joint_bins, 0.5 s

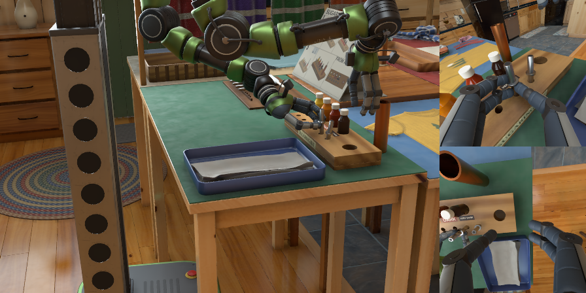R joints 13 20 82 41 -112 84, 570 -266 967, 0 0 -100, 11 -99 0, 53, tips 0 -35 145, 12 34 147, -12 34 146. L joints -31 -3 75 68 -39 5, 510 -103 871, 82 -45 -36, -55 -78 -29, 3, tips 0 11 144, 12 -14 146, -12 -5 143. Torso joints 748. Base. Camera 74 -1561 1389, 10 93 -36, 99 -12 -3

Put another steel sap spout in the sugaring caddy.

128 128 128 128 128 128 108 128 128 128 128 128 128 128 128 128 128 131 118 136 130 117 0 128 128 128 128 128 128 128 128 128 128 128 128 128
